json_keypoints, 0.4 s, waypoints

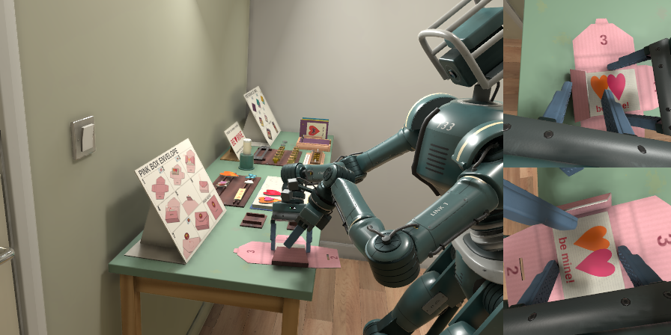R 459 -15 18, -1 50 -86, 100 0 -1, 86. L 459 51 75, 48 -15 -86, -30 -95 0, 43. Base. Camera 502 1165 597, 6 -96 -29, -100 -7 4
{"right": {"points": [459.8, -74.9, 121.9, 406.0, -14.8, 18.5, 511.6, -14.5, 17.7]}, "left": {"points": [400.8, 69.4, 178.6, 448.9, 21.2, 74.9, 468.2, 81.7, 75.1]}, "base": [0.0, 0.0, 0.000]}

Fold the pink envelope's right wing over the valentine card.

{"right": {"points": [448.5, -87.0, 154.3, 406.4, -18.2, 51.0, 510.3, -36.8, 50.2]}, "left": {"points": [414.9, 78.3, 179.5, 434.1, 10.2, 75.6, 484.8, 64.8, 76.0]}, "base": [0.3, 0.1, 0.000]}
